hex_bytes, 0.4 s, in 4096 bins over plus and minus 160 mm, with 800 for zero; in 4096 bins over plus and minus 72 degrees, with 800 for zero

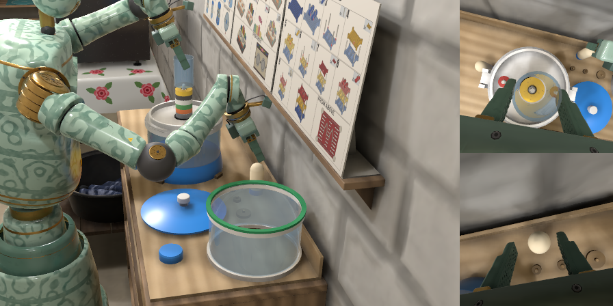R 88 709 1471, 41 90 11, 23 1 -97, 56. L -123 503 1628, 41 91 9, 22 0 -98, 57. Base. Camera 848, 1 44 90, 100 -2 0

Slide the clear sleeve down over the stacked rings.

7EF8018258008008007DC78180691780080080092C800800800
